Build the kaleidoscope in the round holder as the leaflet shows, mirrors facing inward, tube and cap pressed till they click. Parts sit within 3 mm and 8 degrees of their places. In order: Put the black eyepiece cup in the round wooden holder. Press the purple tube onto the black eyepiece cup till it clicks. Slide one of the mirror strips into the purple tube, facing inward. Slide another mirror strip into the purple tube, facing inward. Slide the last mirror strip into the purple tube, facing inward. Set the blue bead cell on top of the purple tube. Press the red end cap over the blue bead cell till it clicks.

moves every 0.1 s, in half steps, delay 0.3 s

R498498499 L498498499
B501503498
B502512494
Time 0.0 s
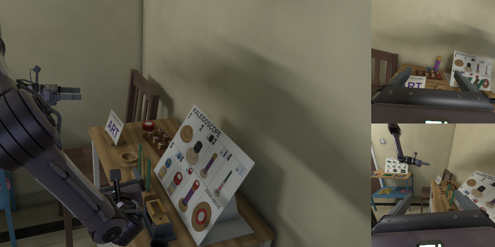C526 R462647459472511595594481530110e446567367 L410645592596507526527483405110e314573585

B504524487
B506536481
B507545477
B508551474
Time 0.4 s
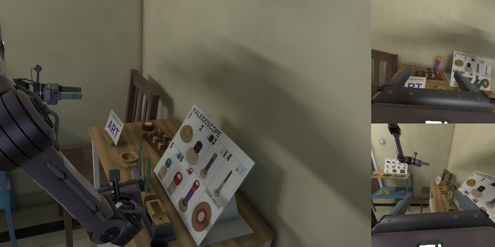C526 R462647460473510596594482528110e445567369 L411645593597507525526483405110e315573587

B510554471
B510556470
B509554471
B509550473
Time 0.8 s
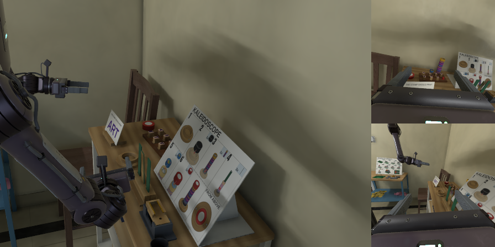C526 R453647476481511598596481520110e429567386 L415645614598507516517483403110e319573616

B508543477
B506534482
B504524487
B502513493
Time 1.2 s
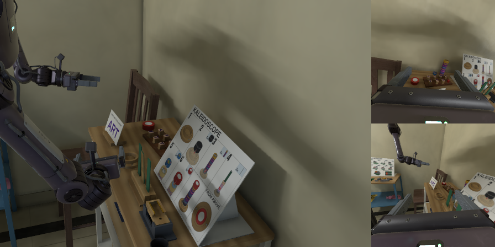C526 R448647491490511599598481512110e416567403 L421646631599507508509483402110e326573641

hold
hold
hold
hold
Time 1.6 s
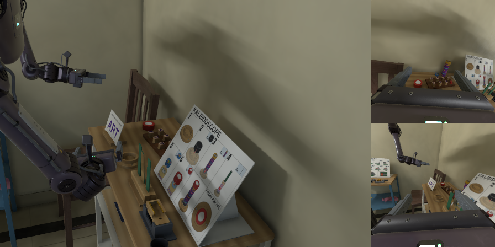C526 R447647495492511599598481510110e412567408 L423645636600507505507483402110e328573649

L499502506
hold
hold
hold
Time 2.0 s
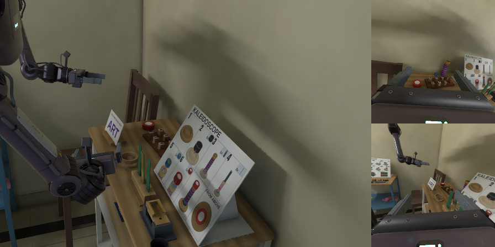C526 R447647494492511599598482510110e412567408 L423645635600507506507483402110e328573648

hold
R499500498
R498506500e500508500 L498506500e500508500
R498520501e500522500 L498520501e500522500
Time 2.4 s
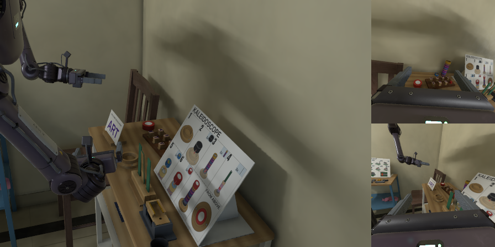C526 R447647495492511599598481510110e412567408 L423645635600507506507483402110e328573648

R498534501e500536500 L498534500e500536500
R498544500e501544502 L498544500e500546498
R499550498e503548505 L498548500e499550496
R499548498e503546505 L498546500e499548496
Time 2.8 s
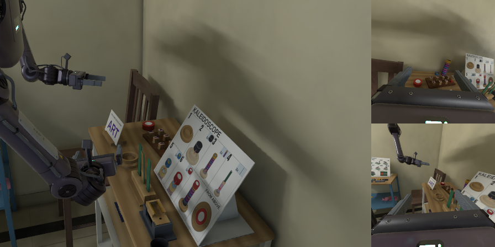C526 R447652495492511599598481510110e412572408 L423650635600507506507483402110e328578648

R498536500e502540500 L498538500e500540500
R498536501e500538500 L498538500e501540502
R498540500e500542500 L498540500e500542500
R498540500e500542500 L498540500e500542500
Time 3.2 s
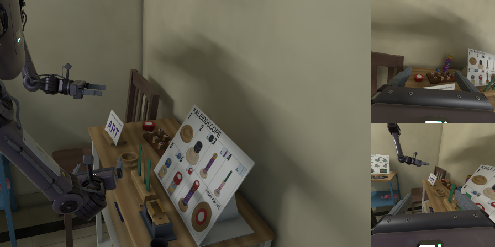C526 R447662495492511599598481510110e412581409 L423660635600507506507483402110e328588647

R498540500e500542500 L498540500e500542500
R498538500e500540500 L498538500e502540500
R498536500e500538500 L498534500e501536502
R498528500e499532496 L498526500e503530505
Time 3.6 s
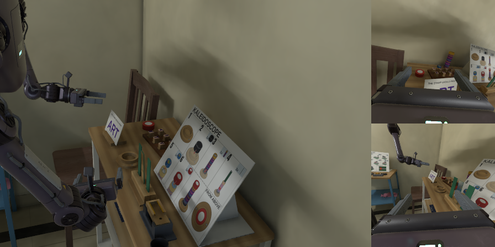C526 R447672495492511599598481510110e412591409 L423670636600507506507483402110e328598647

R498514500e497518495 L498514500e503516505
R498502500
L498500500
hold
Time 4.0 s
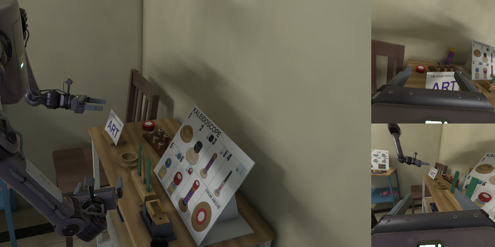C526 R447678495492511599598482510110e412597408 L423676635600507506507483402110e328604648

hold
R500500498
R513504487493506503500
R531510474484512507466
R546514464479518509500
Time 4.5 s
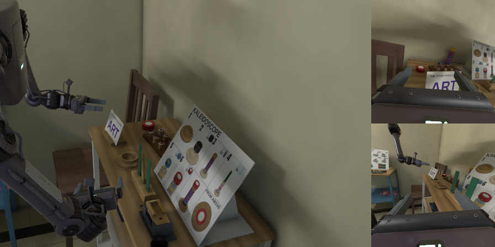C526 R447678495492511599598481510110e412597408 L423676635600507506507483402110e328604648

R555516458475522511500
R559516452473522512500
R559516452473522512500
R559518450473522512500
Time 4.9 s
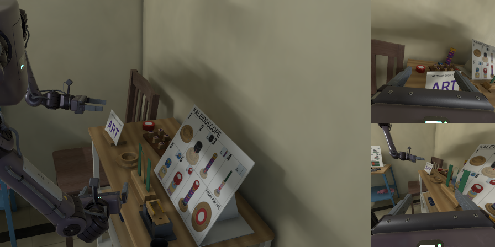C526 R455680488502523597599488501105e410593406 L423676635600507506507483402110e328604648

R557518450473522512500
R557516450471522510500
R555516449471522510500
R555516449473524512500
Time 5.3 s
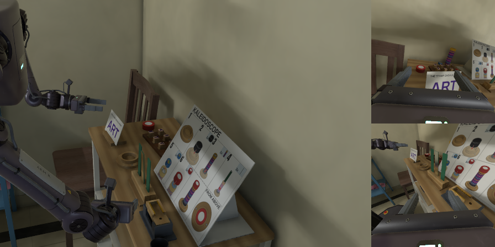C526 R469684477514543589599496486076e409589405 L423676635600507506507483402110e328604648

R557516450473524512500
R555516449473522512500
R553514451473522512500
R545512459477518509500
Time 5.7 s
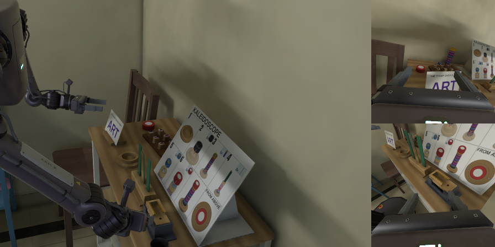C526 R482688466524563574595500469076e410588405 L423676635600507506507483402110e328604648

R532508470484514507500
R516502483491508504500
hold
hold
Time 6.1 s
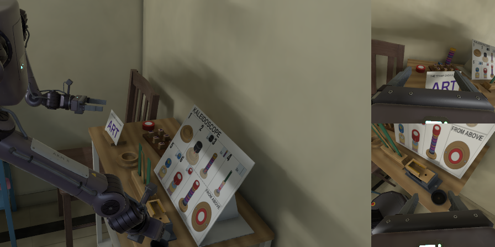C526 R493691456528577557589501455076e414589407 L423676635600507506507483402110e328604648

hold
hold
hold
R496500501
hold
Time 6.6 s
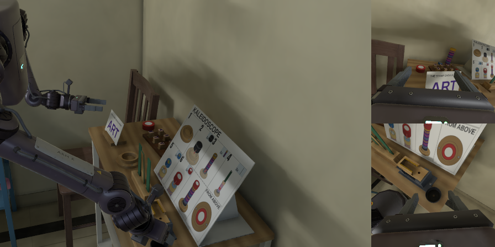C526 R494692455529579555588500453076e414589407 L423676635600507506507483402110e328604648

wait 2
R502512509
R504528517
R504536517
R504536511
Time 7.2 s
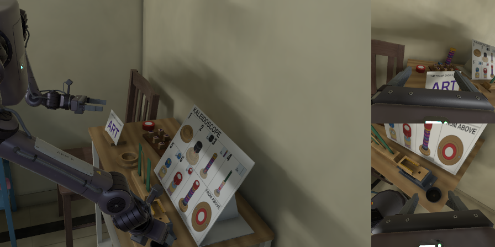C526 R494692455529579555588500453076e415590407 L423676635600507506507483402110e328604648

R501532506
R498526501
R498512500
hold
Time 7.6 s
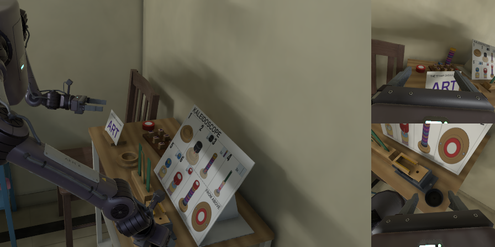C526 R495700458528579555588501453076e418595410 L423676635600507506507483402110e328604648

hold
R498500500500500500471
hold
hold
hold
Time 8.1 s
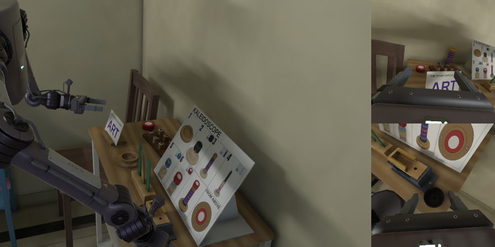C526 R495703458529579555588500453076e419596411 L423676635600507506507483402110e328604648

hold
hold
hold
hold
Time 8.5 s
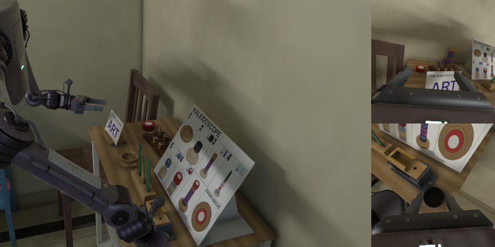C526 R495703458529579555588500453052e419596411 L423676635600507506507483402110e328604648

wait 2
R500468502
R498436501
R498410501
R493398504
R479400520500500500500
